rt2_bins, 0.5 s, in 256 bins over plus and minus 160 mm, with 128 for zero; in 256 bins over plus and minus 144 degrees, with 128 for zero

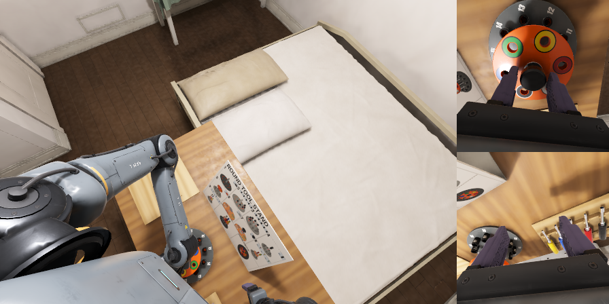R 63 -173 171, -20 15 -97, -60 -80 0, 80. L 7 111 145, -1 0 -100, -73 68 0, 47. Base. Camera 204 34 1014, 29 22 -93, 61 -79 0

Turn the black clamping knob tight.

0 128 128 128 128 128 128 38 128 127 127 128 128 175 129 128 128 128
